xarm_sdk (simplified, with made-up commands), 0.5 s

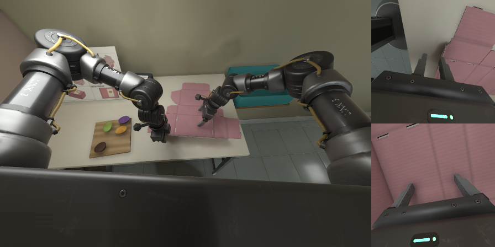R 546 -60 18, 2 38 -93, 100 -5 0, 100. L 375 122 84, 1 -8 -100, 100 -4 1, 30. Base. Head 3 60. Camera 115 6 682, 50 2 -87, 5 -100 0
right.set_servo_cartesian([546.4, -59.6, 17.6, 179.9, -22.3, 87.1])
right.set_gripper_position(773)
left.set_servo_cartesian([375.3, 122.3, 84.0, 179.5, 4.4, 87.4])
left.set_gripper_position(235)
base.move(0.0, 0.0, 0.0)
head.move(2.9, 60.1)

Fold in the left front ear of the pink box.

right.set_servo_cartesian([544.4, -61.5, 4.6, 179.7, -22.1, 87.1])
left.set_servo_cartesian([369.5, 138.4, 80.1, 182.9, 4.0, 87.2])
base.move(-0.1, 0.0, 0.0)
